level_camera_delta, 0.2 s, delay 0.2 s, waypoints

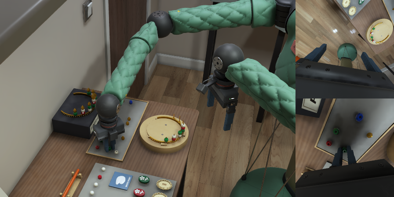R -118 1127 1128, 0 100 0, 87 0 50, 15. L 247 828 983, 0 100 0, -31 0 95, 110. Base. Camera 1948, 2 62 79, 100 -3 0

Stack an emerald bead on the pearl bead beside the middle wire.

R509493503500500499494 L500500500500500500500 B500500500
